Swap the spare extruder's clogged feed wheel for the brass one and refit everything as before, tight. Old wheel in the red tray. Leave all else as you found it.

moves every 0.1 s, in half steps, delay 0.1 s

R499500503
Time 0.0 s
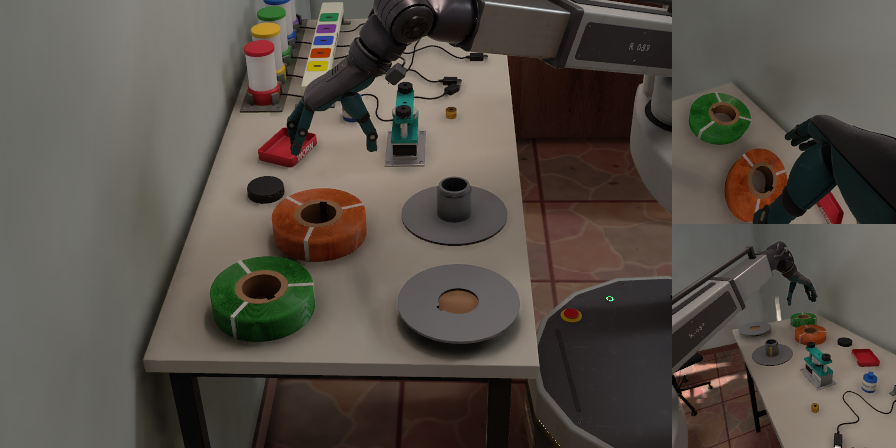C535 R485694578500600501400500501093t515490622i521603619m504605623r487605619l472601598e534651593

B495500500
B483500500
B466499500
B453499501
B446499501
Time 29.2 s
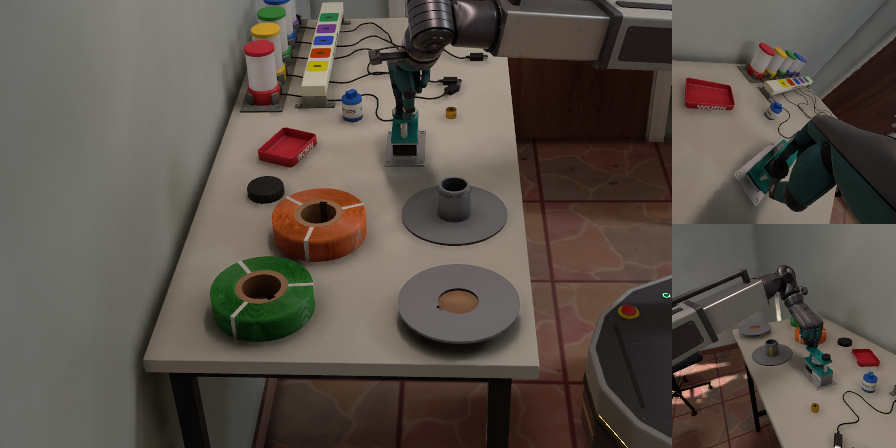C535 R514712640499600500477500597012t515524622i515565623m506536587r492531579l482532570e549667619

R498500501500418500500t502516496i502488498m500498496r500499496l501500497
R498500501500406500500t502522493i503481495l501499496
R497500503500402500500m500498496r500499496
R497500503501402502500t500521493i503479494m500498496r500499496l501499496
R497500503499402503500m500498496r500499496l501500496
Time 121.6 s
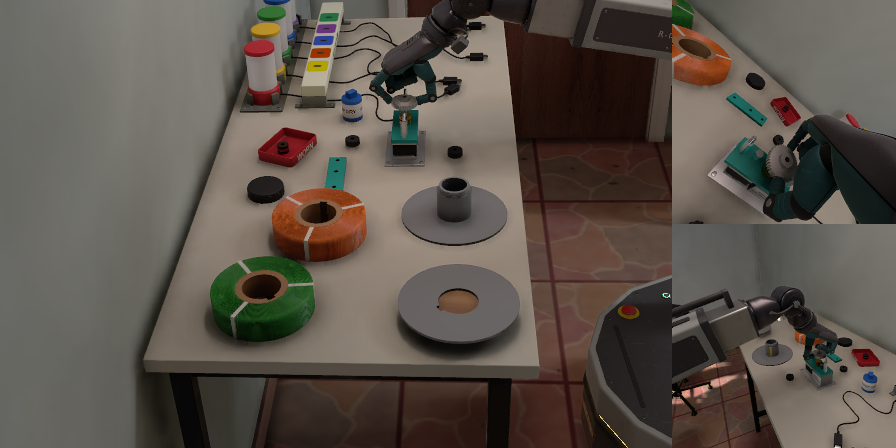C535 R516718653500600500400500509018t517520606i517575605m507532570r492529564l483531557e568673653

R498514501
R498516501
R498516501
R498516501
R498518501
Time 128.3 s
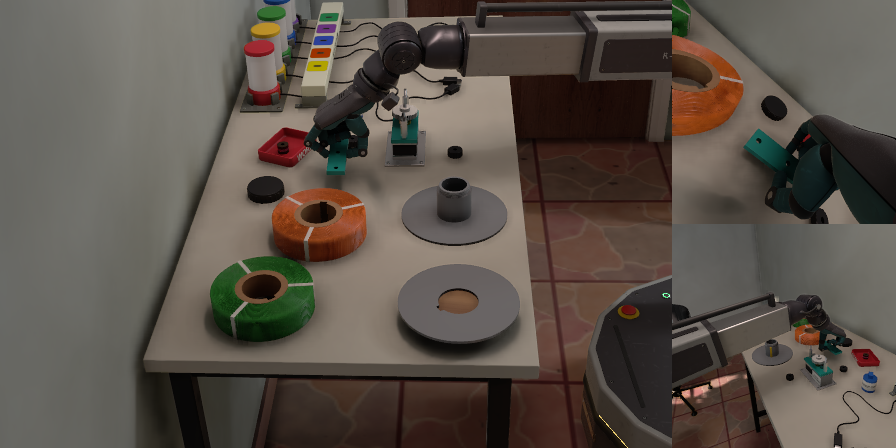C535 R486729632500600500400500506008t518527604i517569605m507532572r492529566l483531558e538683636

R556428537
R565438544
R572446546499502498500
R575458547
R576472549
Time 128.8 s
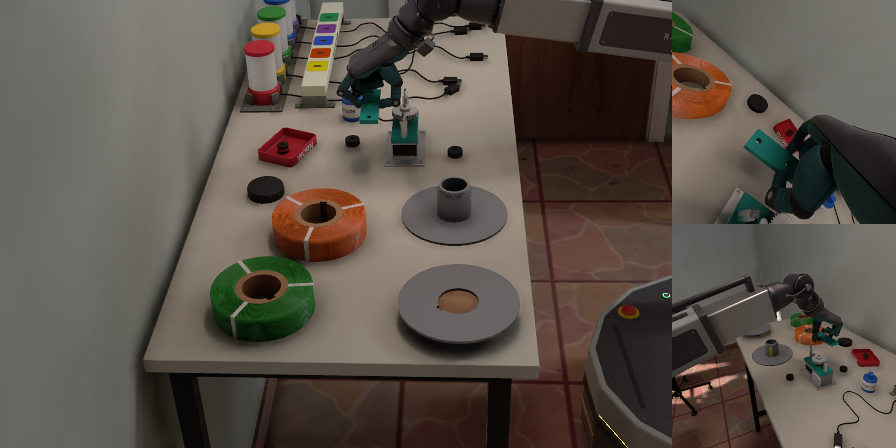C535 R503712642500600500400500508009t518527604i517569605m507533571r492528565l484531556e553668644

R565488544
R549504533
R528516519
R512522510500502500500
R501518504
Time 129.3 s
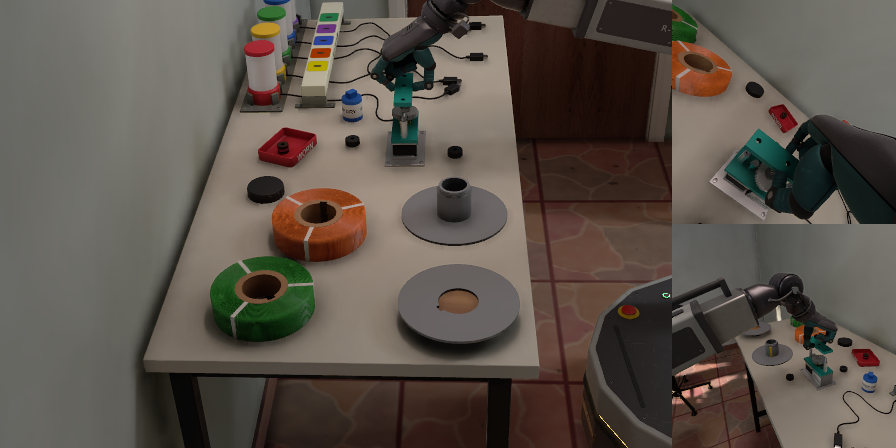C535 R516711651500600500400500508009t518527604i517569605m507533571r492528565l484531556e568667652

hold
hold
hold
R500502500499500498500
R499506503498500494500
R497510503495498491500
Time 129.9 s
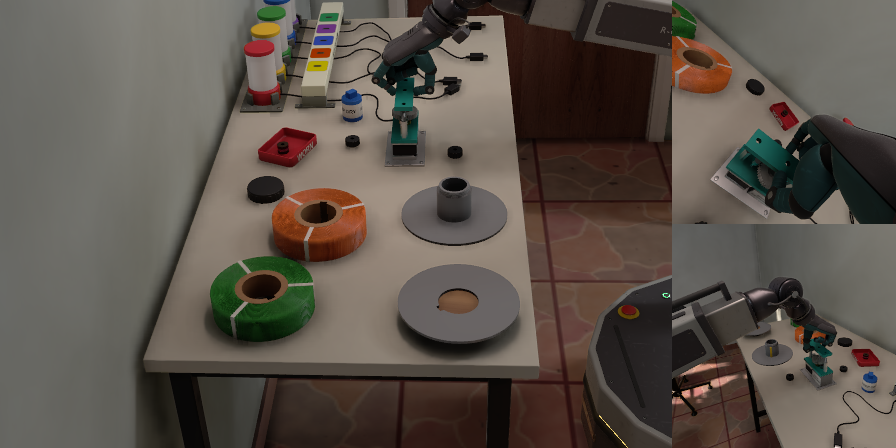C535 R516713651501600500400501509009t518527604i517569605m507533571r492528565l484531556e568669652

R497510503
R498506501
R500504500
R498504501
R499504503
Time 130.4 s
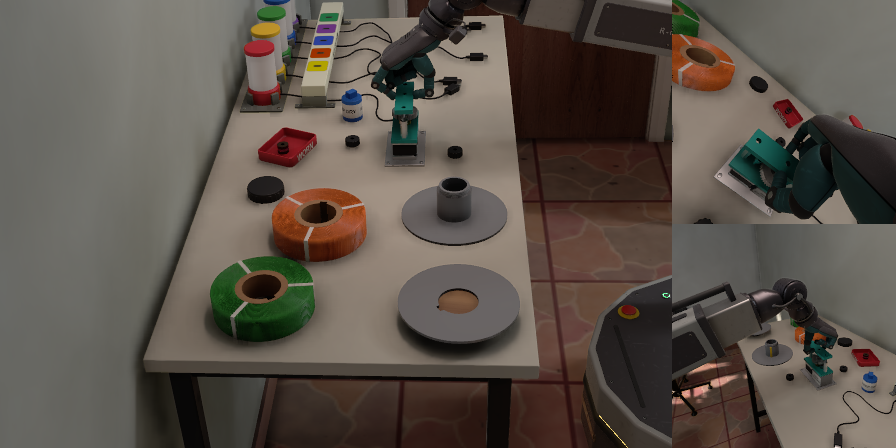C535 R516715651504600498400504508009t518527604i517569605m507533571r492528565l484531556e566669653

R499504503
R498504501
R498504501
R498506501
R499510503
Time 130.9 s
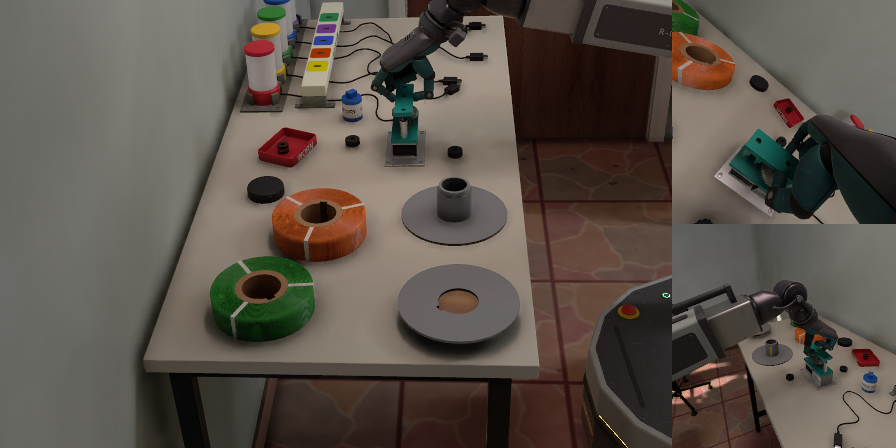C535 R516716651504600498400504508009t518527604i517569605m507533571r492528565l484531556e566670653

R499512503
R501512502
R500508500
R498506501
R498506501
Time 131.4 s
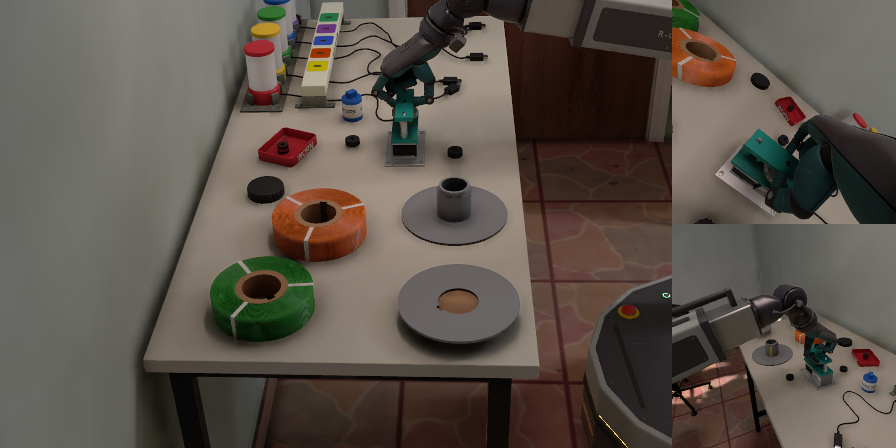C535 R516719651504600498400504508009t518527604i517569605m507533571r492528565l484531556e567673653

hold
R500504500
R499506503
R499506503
R498500501
hold
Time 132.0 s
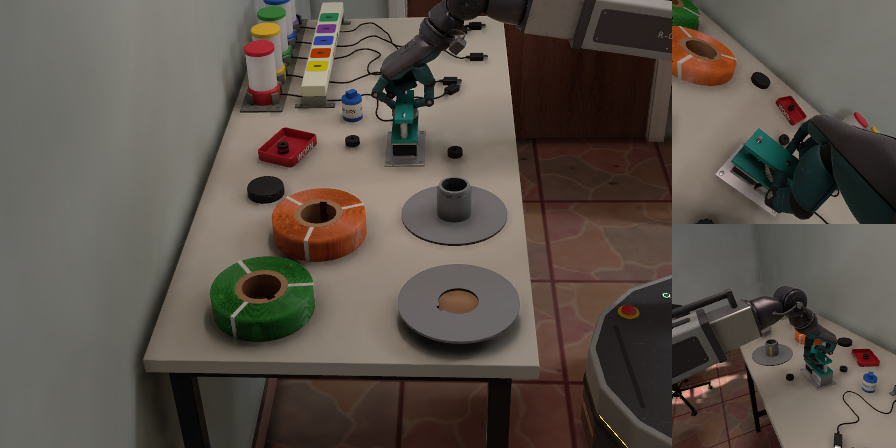C535 R516720651504600498400504508009t518527604i517569604m507533571r492528565l484531556e567673653

hold
hold
Rt499508497m500500499r500501498
hold
Rt500504498i501496499r500500499
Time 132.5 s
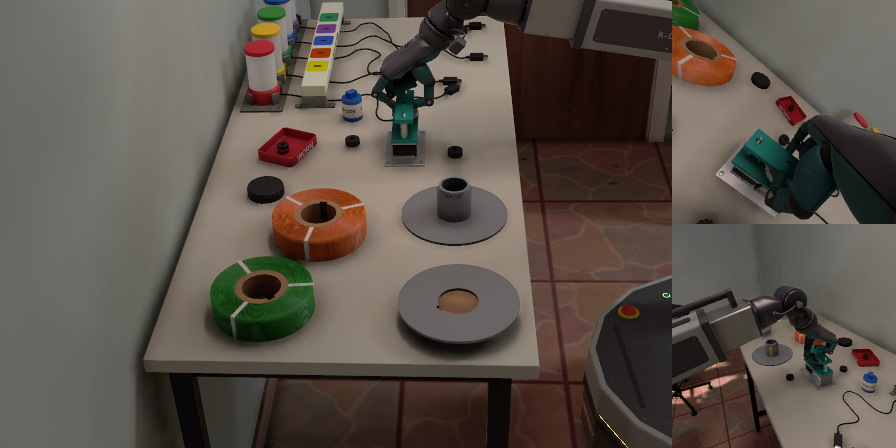C535 R516720651504600498400504508009t517527604i517569604m507533570r492528565l484531556e567673653

Rt501500500i500499500m500500501r500499500
Rt501499500i500501500
hold
R499502503t500499500i500501500
Rt500498500i500501500
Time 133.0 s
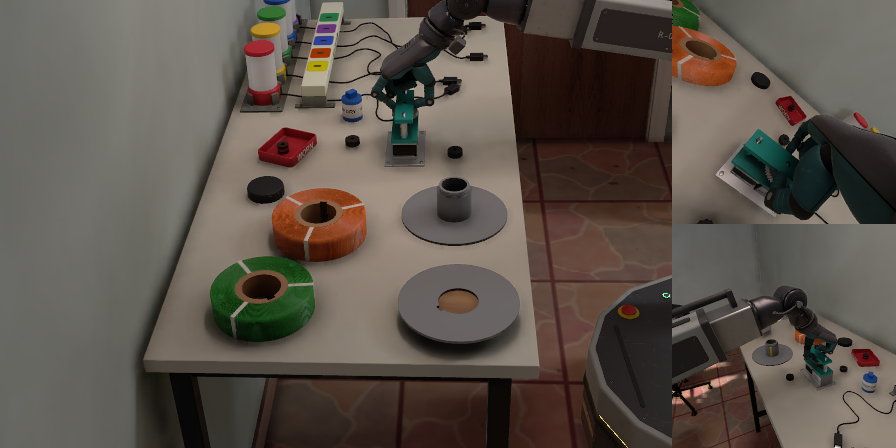C535 R516720651504600498400504508011t518526604i517570605m507533571r493528565l484531556e567673653

R498502505501500502500i500502500
R498506507504500505500
R499508509505500507500i500501500m500501505r500500503l500500505
R500508504t499499500m500502509r499502506l499500505
R499508503m500502509r499502507l499501510
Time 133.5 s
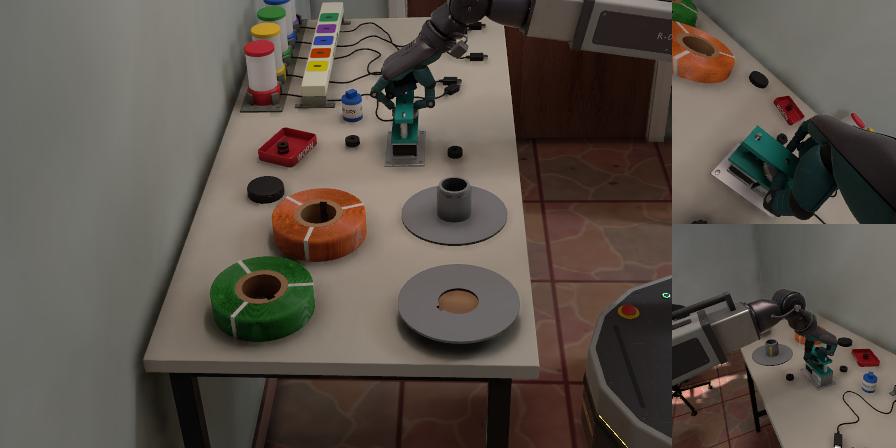C535 R516721652501600500400501508014t518524604i517572605m507533574r492528567l484530558e568675653

R498508501m499502508r499501505l499501506
R498508501m499502507r500500504
R498510501i499500501m500501503r500501503l500501502
R498512501m500501502l500501502
R498516501m500500501r500501502l500501504
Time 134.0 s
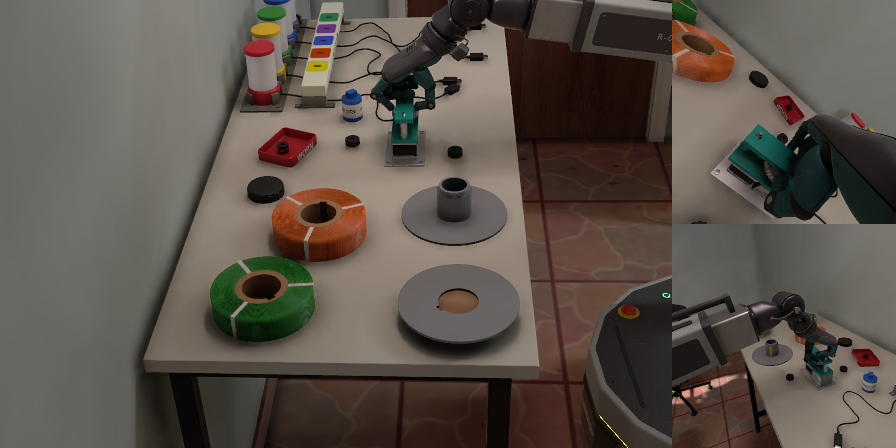C535 R516722652500600500400500508016t517523604i517572604m506536584r492530575l482532566e568676653

R499518503
R496502501i500500502l500500502
Rt501499501
hold
R501502502
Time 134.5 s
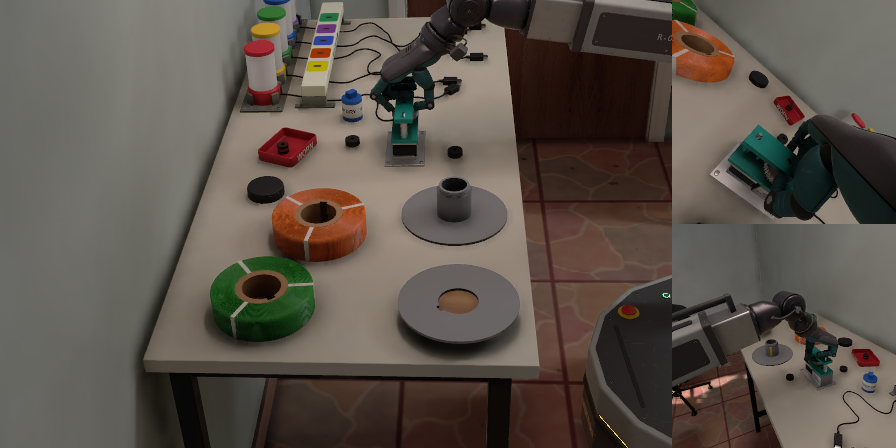C535 R515722652500600500400500508016t517523604i517572606m506536585r492531577l482532569e568676653

Ri500500499
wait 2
R501498502
R501492502t500499501
R500486500
R498482501m500500501l500500501
R498486501r500500501
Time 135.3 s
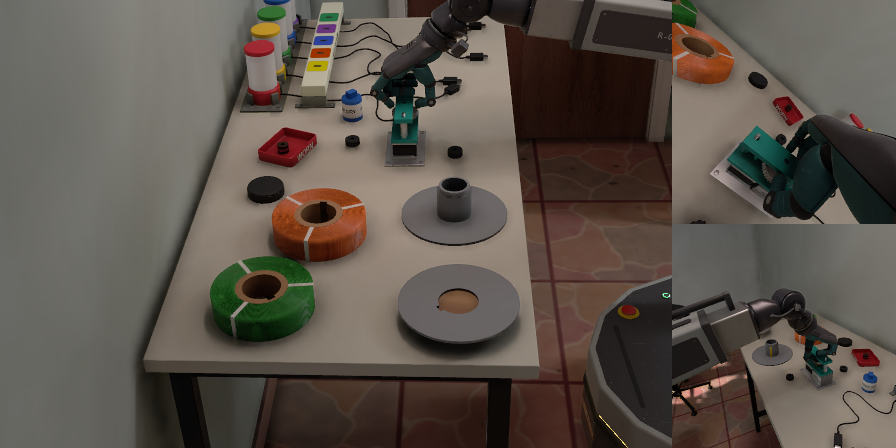C535 R516720652501600500400501508016t517523605i517572605m506536585r492531577l482532569e568674653

Rt500501499m500501501
Rl500501501
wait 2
Rt500499501i500501502
Rt500494508i498509510
Rt501483515i498520514
Rt499473516i499526510
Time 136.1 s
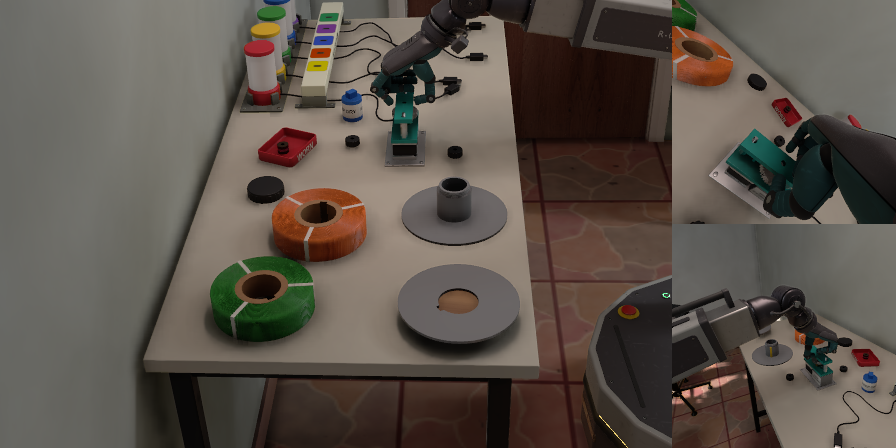C535 R516718652500600500400500508019t517522606i517575609m506537586r492531578l482533570e568673653

Rt497475509i500520503
Rt500484503i501511499
Rt501492500
Rt501496500
Rt498500500
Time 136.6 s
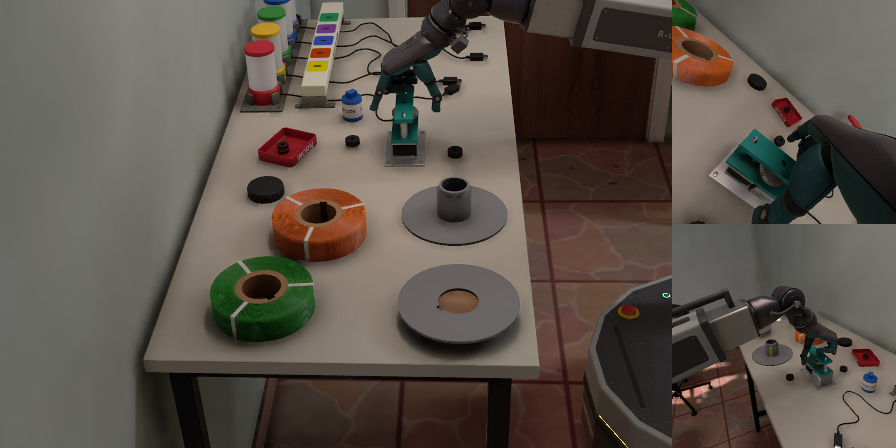C535 R516718652500600500400500508063t517492622i516603619m506537587r492531578l482533570e568673653

R499494503t498505500i500497501
R499484503t498509500i499494502
R494472502500496500500t499511500i499491503
R488462502500492500500t499511500i499490503
R467460508500484500500t500511500i500490502
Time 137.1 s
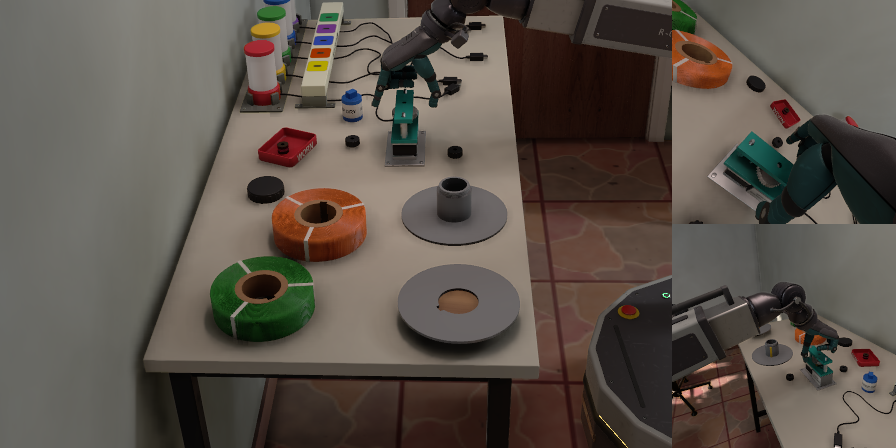C535 R516715653500600500400500507053t515499622i515597620m506537587r492531578l482533570e568670654

R441468513500476500500t500511500i500490502
R423486518500472500500t500508500i500489501
R417508518501470502500t500506500i500489501
R425534517501468502500t500504500i500494500
R438556512500468500500t500504500i500497500
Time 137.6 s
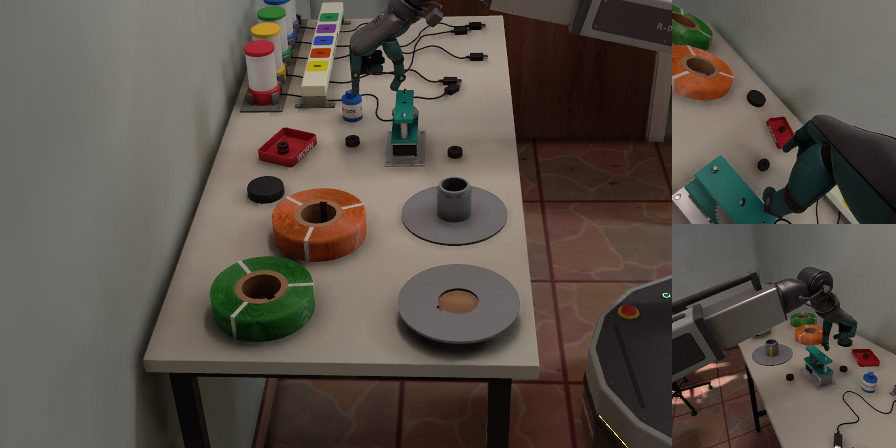C535 R501710655500600500401500486030t515513622i515581623m506537587r492531578l482533570e552665661

R457568510498472501500t500504500
R475570507499474503500t500500499i500498500
R489556504501480502500t500501500
R496538501500488500500t500501500
R500520500t500501500i500496500r500500499l501500500
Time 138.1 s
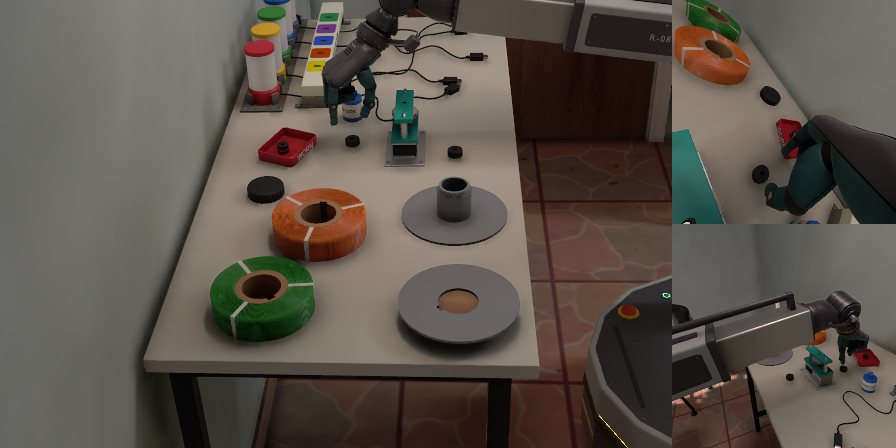C535 R490725657500600500408500462024t515517622i515576623m506537587r492531578l482533570e539678668

Rt501506498i501491499m500499497r500500497l501499498
Rt500501500i499501500m500499500r500501500l500500501
Ri499504500m500500501l500500501
hold
R500506500
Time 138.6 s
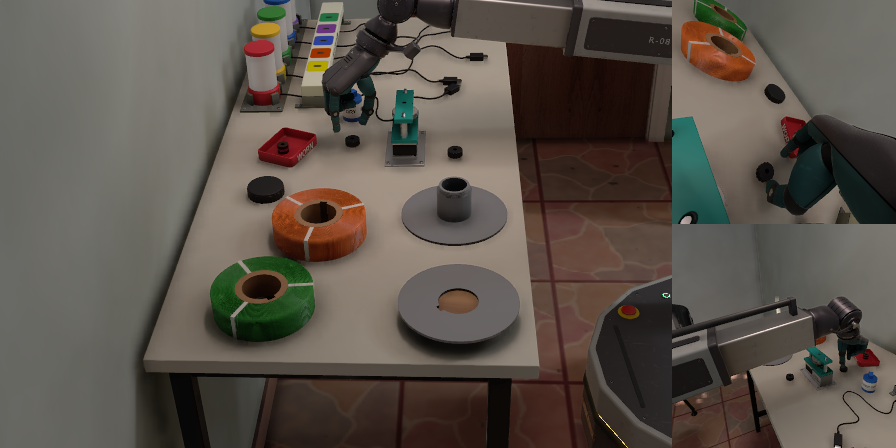C535 R491728657500600500408500460020t515520622i515574623m506536586r492532578l482532570e539680668

R501514497
R500524496
R500532496
R499530498
R500522500t500501500i500499500
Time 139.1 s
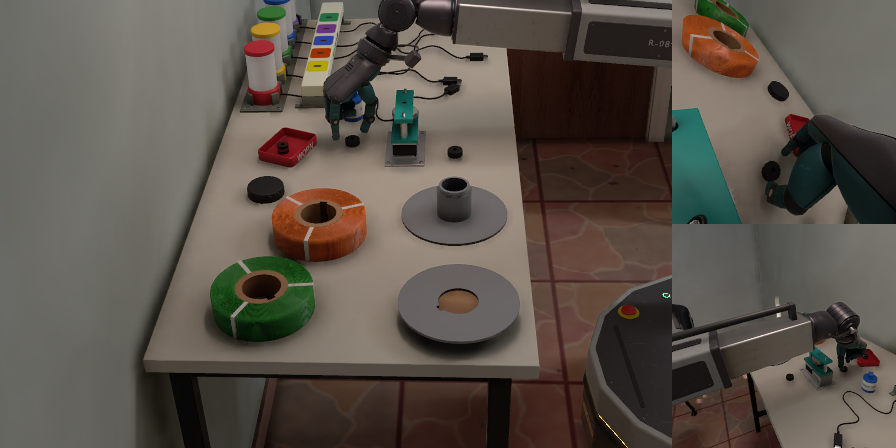C535 R491733656500600500408500460022t515519622i515576623m506536587r492532578l482532570e540684667

R499512503t500504500i500496500
R499506503t500508500i500492500
Rt500510500i500490500
R500502500500498500500t500510500i500494500
Rt500504500i501494499
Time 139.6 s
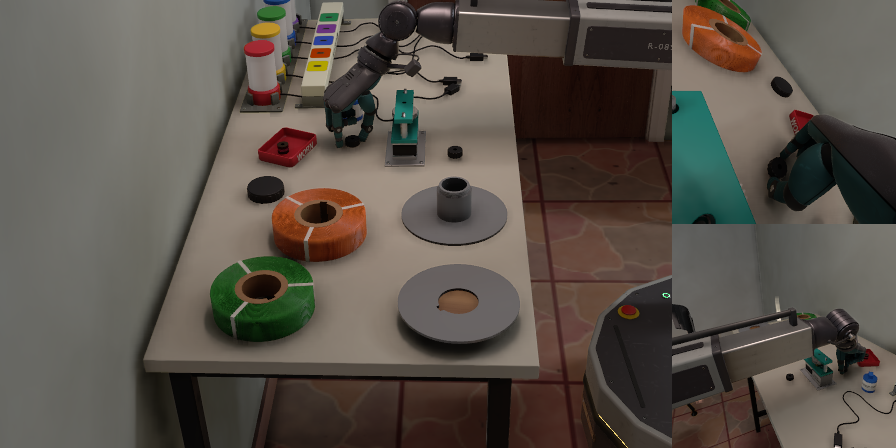C535 R491736656500600500408500460011t515526622i515568623m506536587r492532578l482532570e540687668

R500500500500500500500t500501499
R499500503500502500500t501507497i502489498m500499497r500499497l501500498
Rt501515495i502485497m500498496r500499496l501499496
Rt502517494i502484496m500498496r500499496l502499496
R500500500m500498496r500499496l502499496
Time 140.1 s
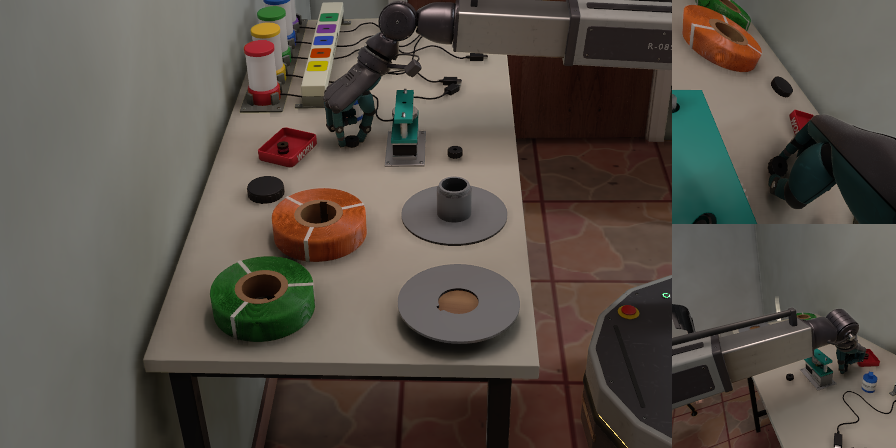C535 R491736656500600500408500460006t515529622i516564623m506535584r492531576l482532568e540687668

Ri503484496m500498496r500499496l502500496
Rm500499496r500499496l501499496
Rm500499496r500499496l501499496
R500500500i502483496m501499496r500499496l500499496
Rm501499496r500499496
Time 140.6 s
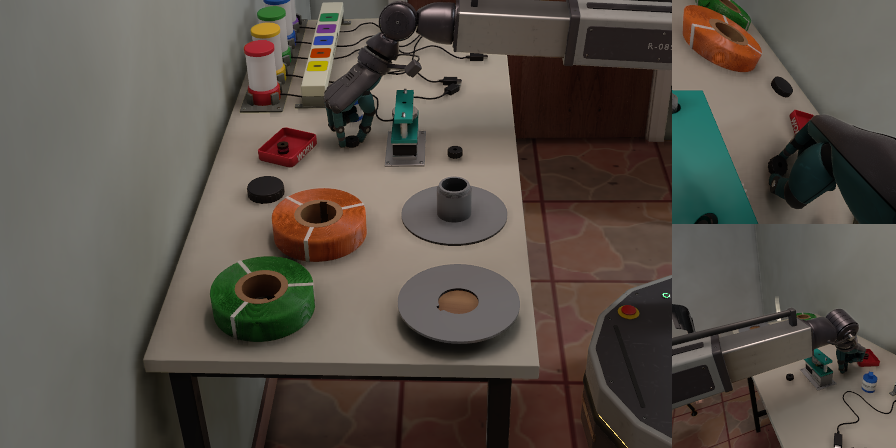C535 R491736656500600500408500460004t516530621i517565623m506533578r492530571l484530562e540687667

Rm500499496r500499496
Ri502485496m500499496r500499496l500501499
hold
R500498500t502517494m500500497r500500497l500501499
R500490500
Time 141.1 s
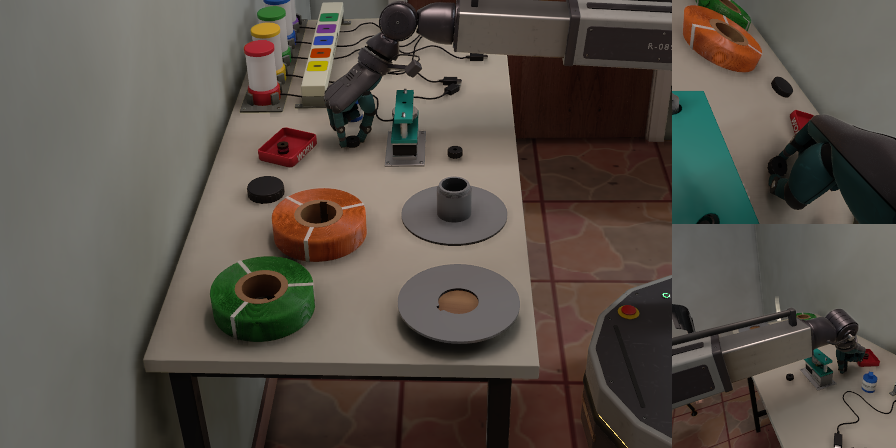C535 R491736656500600500408500460004t515529621i517564623m507532572r492528566l483531558e540687667

R500480500500498500500
R503460501500492500500t502516495i501484496m500501499r499501498
R508444504500484500500
R524430506500476500500
R539422507500470500500
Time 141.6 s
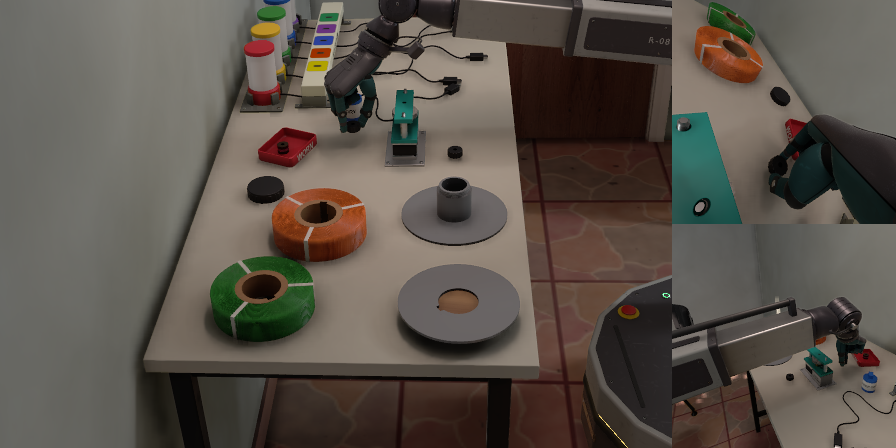C535 R492726656499600500412500453004t516530621i515564623m507533570r492529564l483531557e540680668

R555424510499466498500
R566434512499466498500
R571448514499468498500
R571460512499470498500
R560474512499476498500
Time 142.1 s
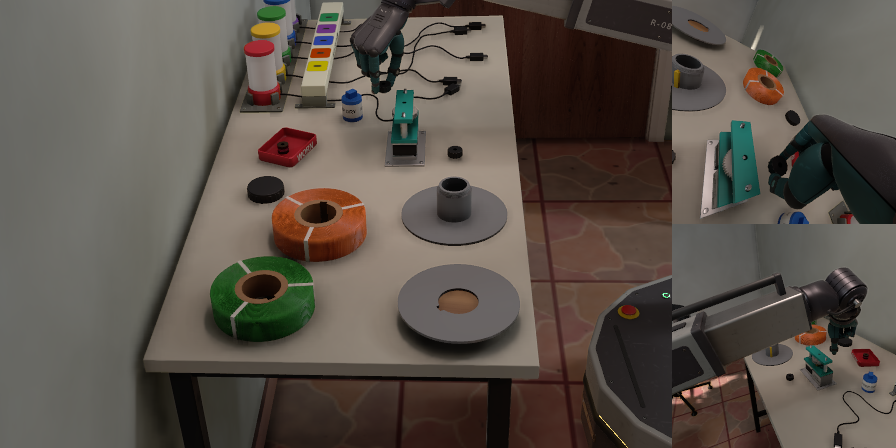C535 R508709659499600500429500430004t516530621i515564623m507533570r492529564l483531557e548665675

R546490509499482498500
R525506506499490498500
R510514503
hold
hold
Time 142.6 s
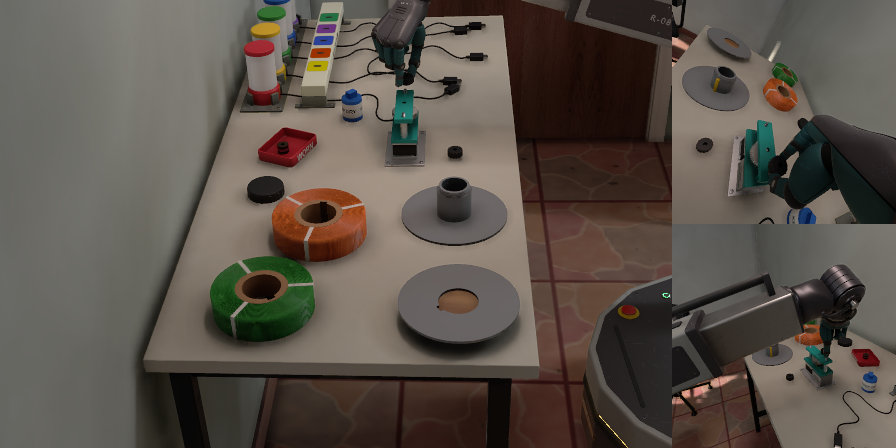C535 R516708661500600500437500422004t516530621i515564623m507533570r492529564l483531557e555664679

hold
R498502501
R497506503
R497510503
R497508503
R498506501
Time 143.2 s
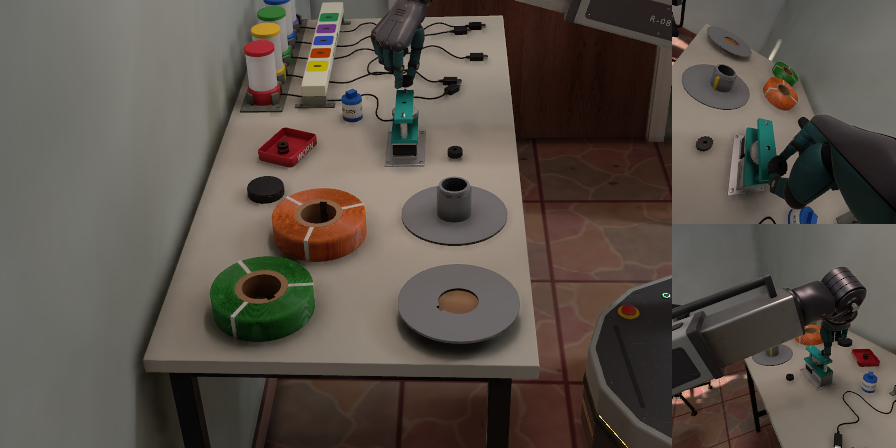C535 R516710661500600500437500422004t516530621i515564623m507533570r492529564l483531557e554665679

R498504501
R498504501
R498504501
R498504501
R498504501
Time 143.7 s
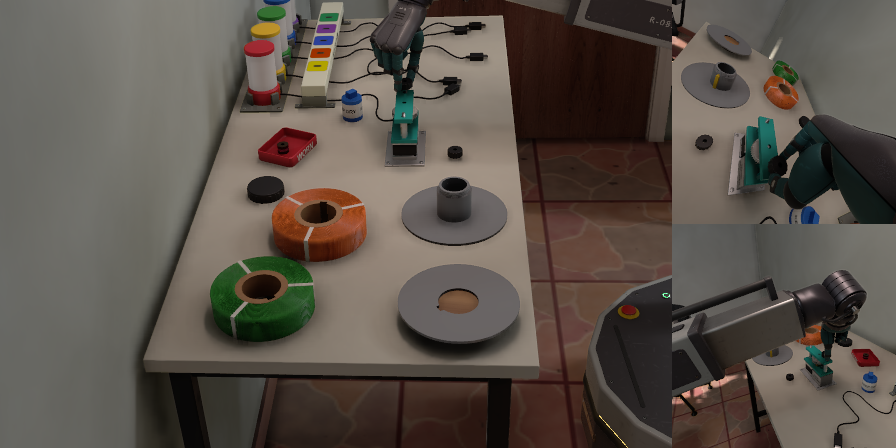C535 R516711661500600500437500422004t516530621i515564623m507533570r492529564l483531557e554666679

R498504501
R498504501
R498500501
hold
hold
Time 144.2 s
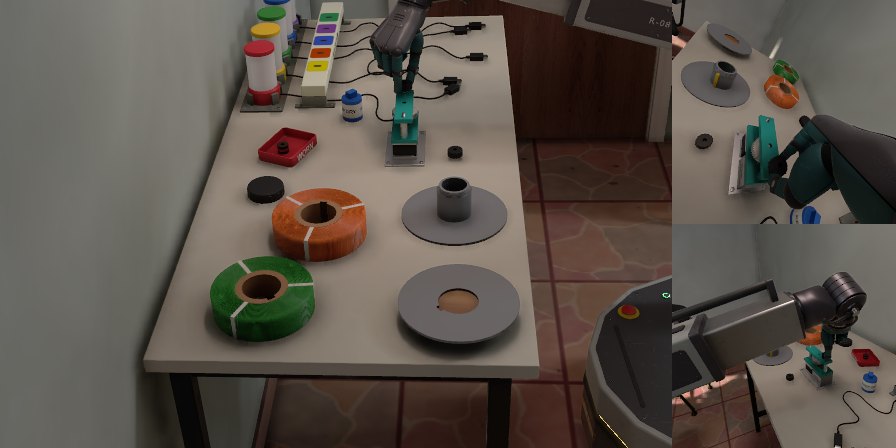C535 R516712661500600500437500422004t516529621i515564622m507533570r492529564l483531557e554667679

hold
hold
Rt500516495
hold
R498498501
R498496501
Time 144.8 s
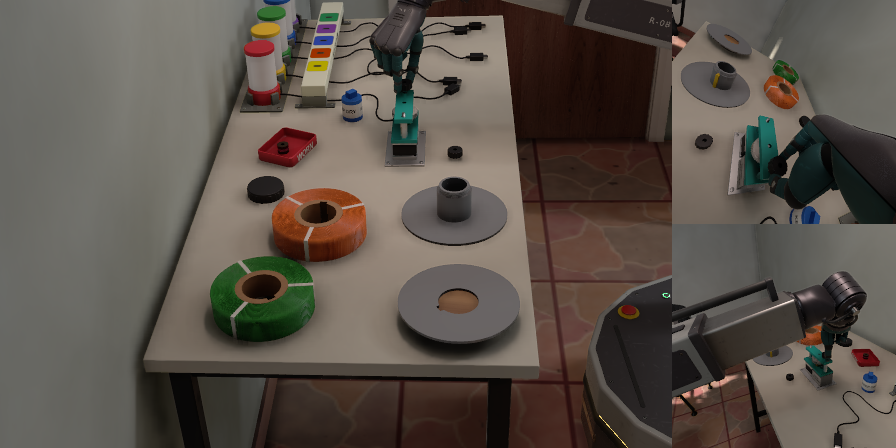C535 R516711661500600500437500422004t515529622i515564622m507533570r492529564l483531557e554666679

R498494501
R500492500
R500494500
hold
hold
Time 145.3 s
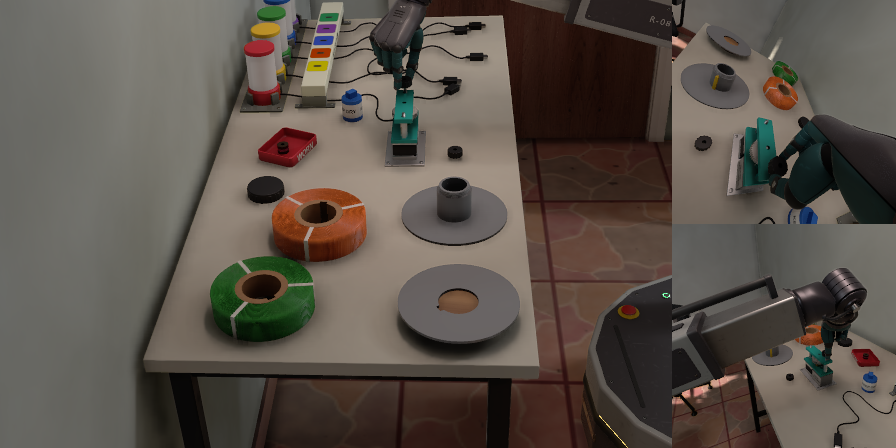C535 R516710661500600500437500422004t515529622i515564622m507533570r492529564l483531557e554665679

hold
R499502503496500501500
R501502504494500500500
R501504502
R500504500
R498506501
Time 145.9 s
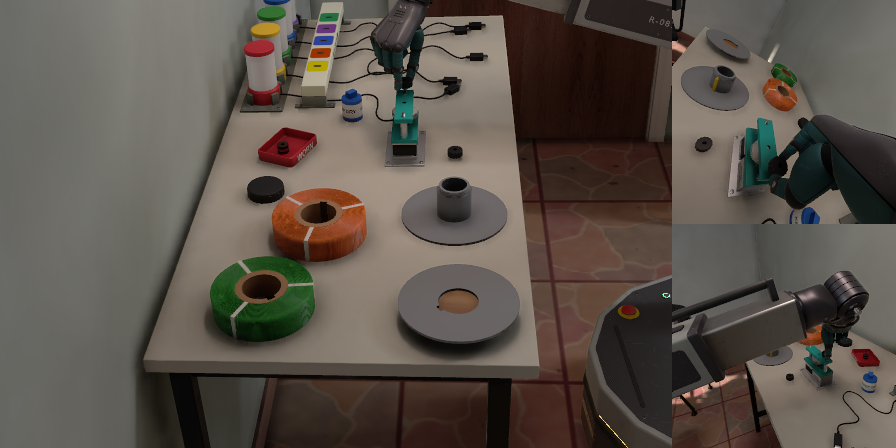C535 R516710661500600497437498422004t515529622i515564622m507533570r492529564l483531557e554666681

hold
R496504501
hold
R497504499
R497506499
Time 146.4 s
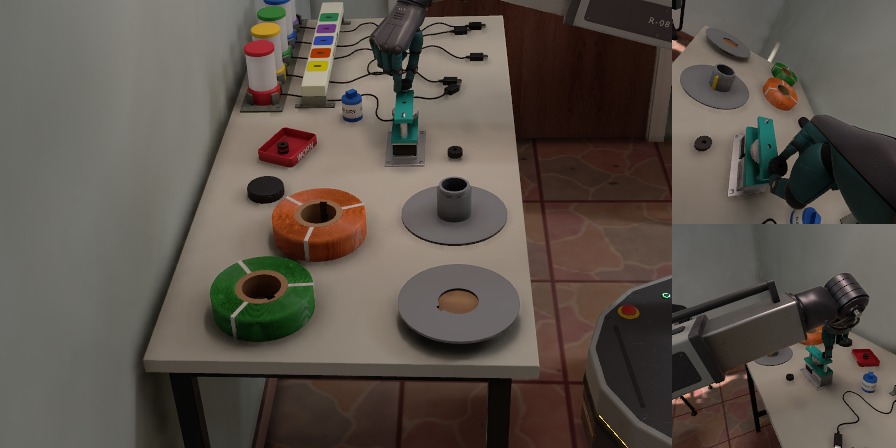C535 R516711661500600497437498422004t515529622i515564622m507533570r492529564l483531557e554667681

R498506501t502516495
R498500501
hold
hold
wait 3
R497500499503514501500
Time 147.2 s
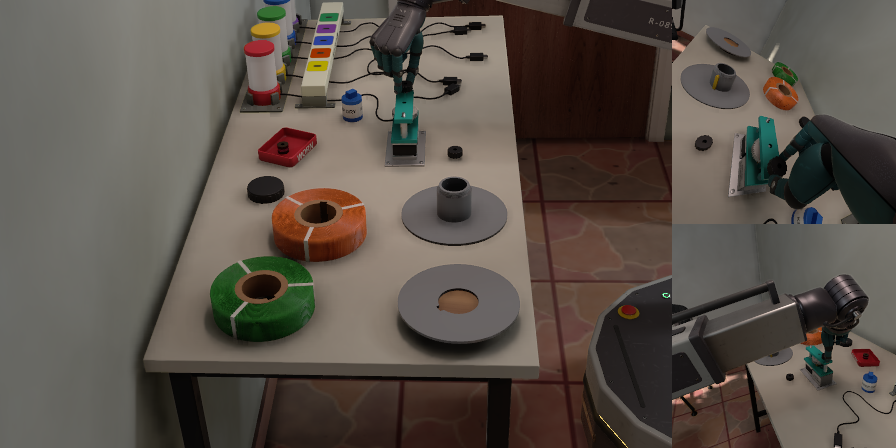C535 R516712661500600497437498422005t515528622i516563622m507533570r492529564l483531557e554668680

R499500498506530500500t503523492i504479494
R499500498504548500500t503525490i504478493
R500500500502562499500
R500500500500568500500
R500500500500570500500
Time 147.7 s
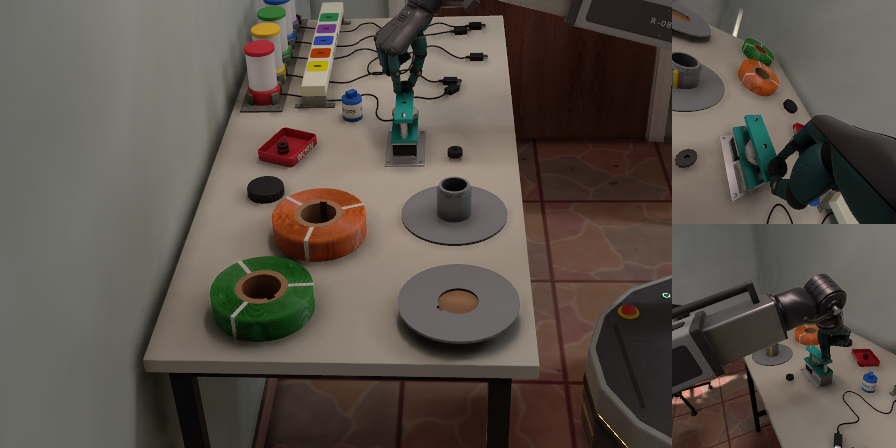C535 R516712661500600500413500451004t513529622i518563623m507533570r492529564l483531557e561667674

R501500502500570500500t507524491
R500500500501570502500t508525491
R500500500501570502500
R500500500500570500500
R500500500500572500500
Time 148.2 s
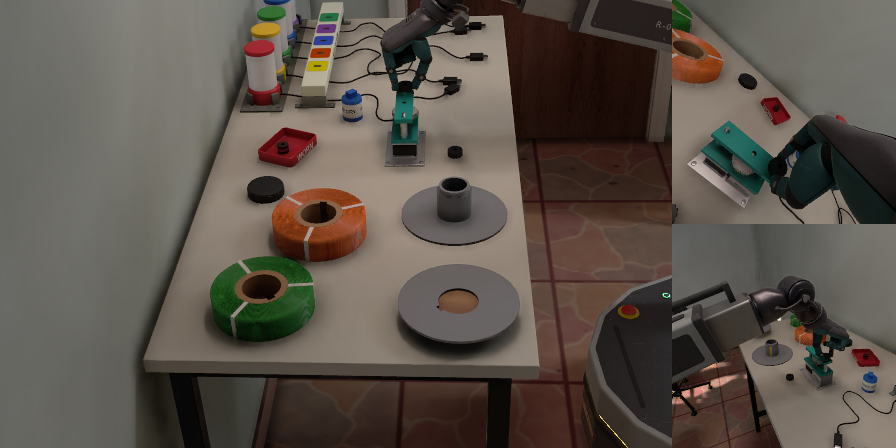C535 R516712662500600500401500511004t514529622i518563623m507533570r492529564l483531557e568668662

R497500499500572500500
R497500499500570500500t508524490
R497500499502570499500
R499500498502570499500
R497500499500570500500
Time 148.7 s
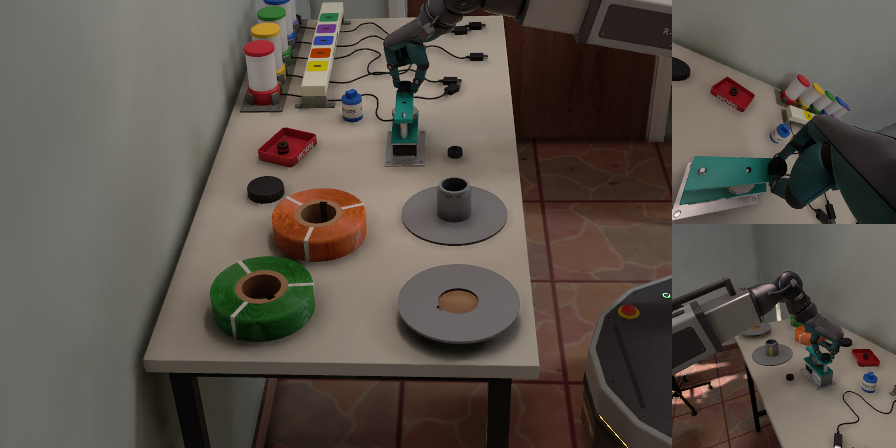C535 R517712662500600500426500567004t515529622i518563623m507533570r492529564l483531557e565668648

R497500499500570500500
R497500499500570500500
R497500499500570500500
R497500499500570500500
R496498500499570498500
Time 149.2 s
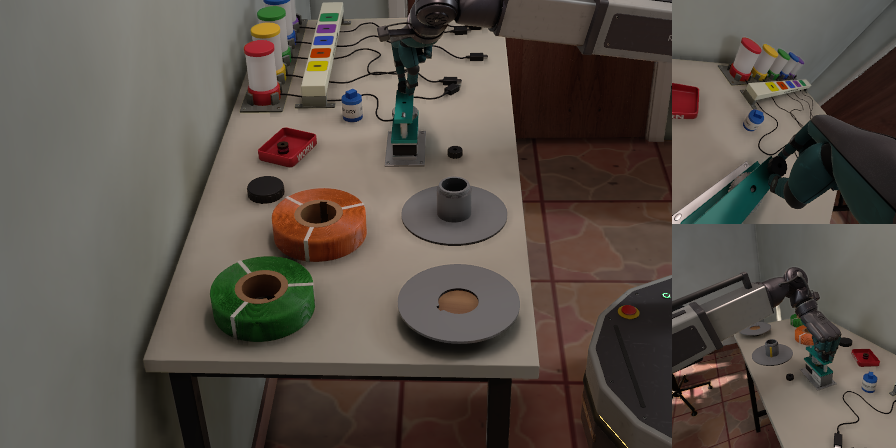C535 R518712661500600500479500598004t516529622i518564623m507533570r492529564l483531557e553667638

R496498500499568498500t508524490
R496500501501558497500
R496498501502542499500
R496496501500522500500
hold
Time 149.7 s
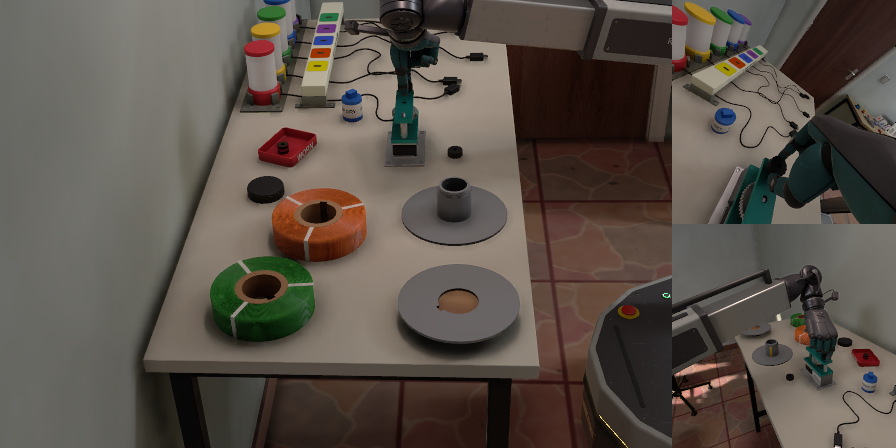C535 R518712661500600501528499596004t517529622i518564623m507533570r492529564l483531557e538667636

R495494504
R495492504
hold
hold
R499500503500500500500
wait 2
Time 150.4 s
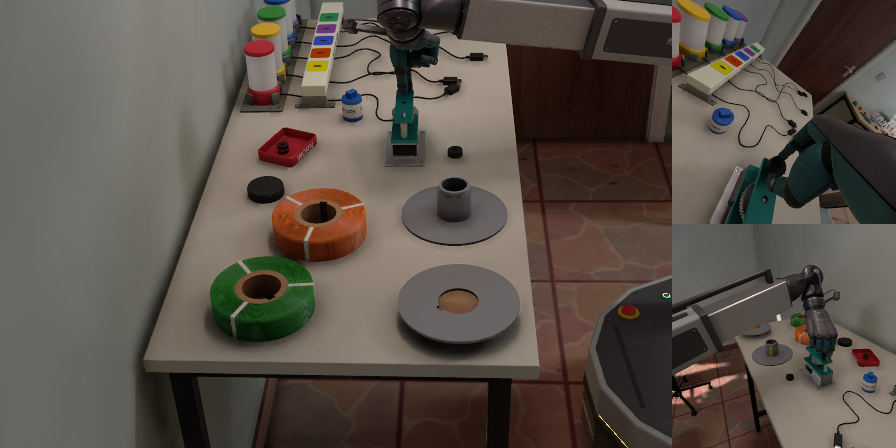C535 R518712661501600500529500596004t518529622i518563623m507533570r492529564l483531557e538666636

Rt503524491
R499500503
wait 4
R499500503
hold
hold
hold
R495496504t501515495i501486496r500500499
R493492505t500503499i500498499r500500499
R493492505t501500500i500501500r499500500
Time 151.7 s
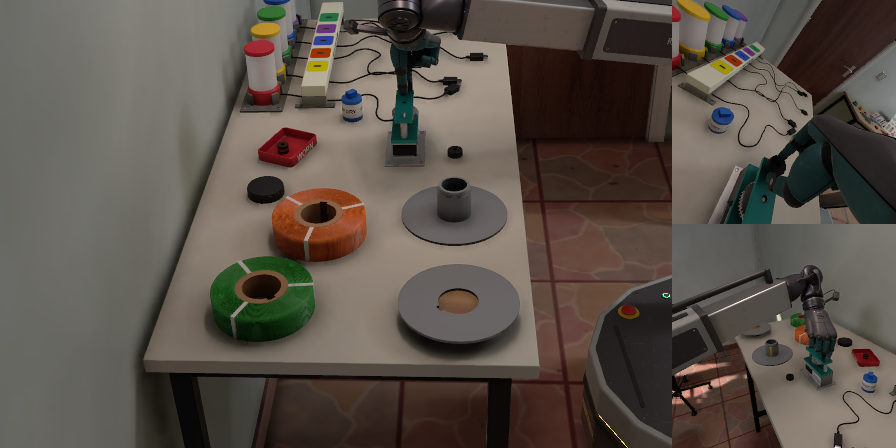C535 R518712661501600500529500596004t519529622i518563623m507533570r492529564l483531557e538666636

R495494504501498502500t501500500r499500500
R496498501501486502500t502500499i501500500r500500499
R496504501500466500500t501500499i500501500r500500499
R496504501500432500500t501497499i500504500
R496502501500404500500t499493500i499509501m500501507r500500503l500500502
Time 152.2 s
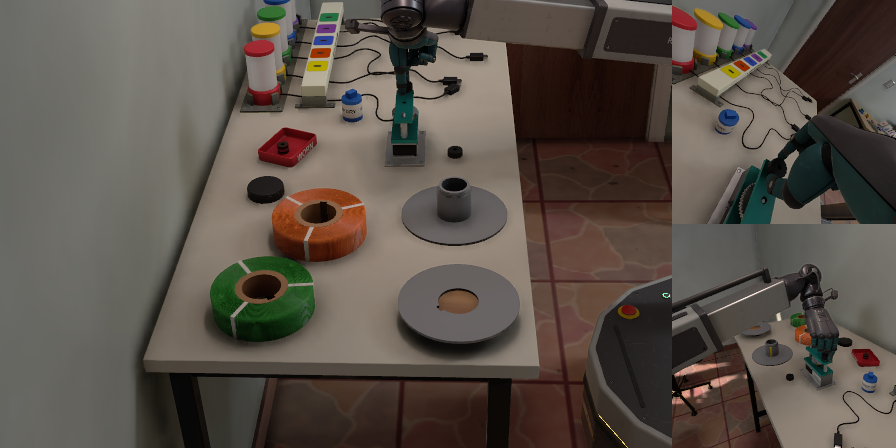C535 R517711661500600500517500598008t519527622i518566623m507533570r492529565l483531557e540666636

R498500501500390500500t497494500i498508500m500502509l500499506
R498500501500386500500i498504500m499502509r500502509l500500507
R500500500499386503500m499502508l500501510
R500500500499386503500t498500500m500501506r500501505
R498500501499386503500m500501505r500501503l500501506
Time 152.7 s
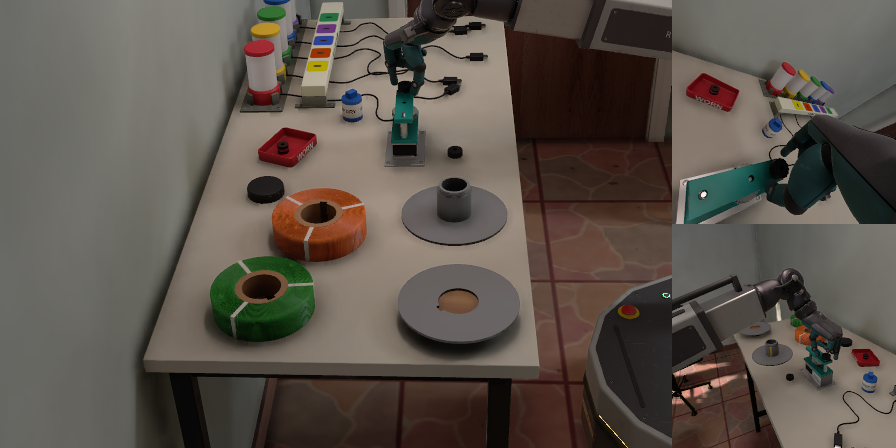C535 R516712661501600500430501571019t516520622i516574623m506535581r492530573l482531564e562667645

R498500501499386503500t499502500i499497500m500501504r499501503l500501504
R499498503498386501500t500505500i500494500
R499498503498386501500t500509500i500493500
R498500501498386501500t500510500i501492499
R498500501498390501500t500501500i500496500
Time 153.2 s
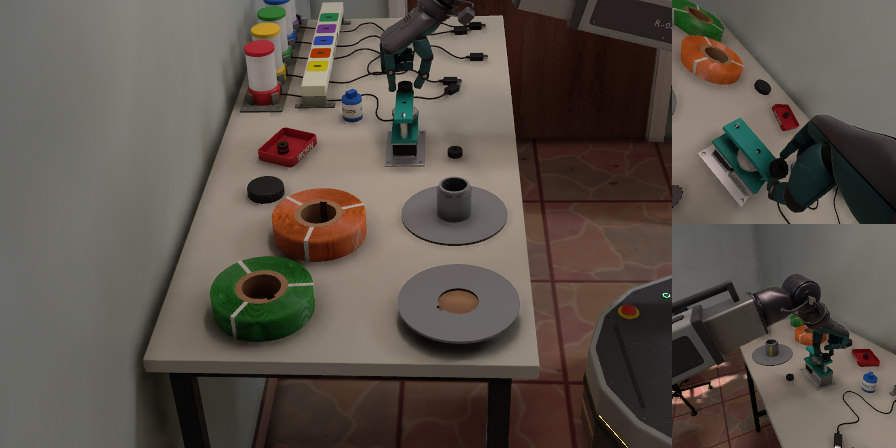C535 R516712661501600501403501477012t515525622i515568623m506536587r491532578l482532570e566667667

R498498501498414501500t500506497i501490498m500499498r500499498l501500499
R499500503497448499500t500515494i502483496m500498496r500499496l502499497
R499500503497490499500t501522491i504477493m500498496l502499496
R499500503497526499500t501521492m500498496r500499496l502500496
R498500501497566499500t501523492i504476492m500498496r500499496l502500496
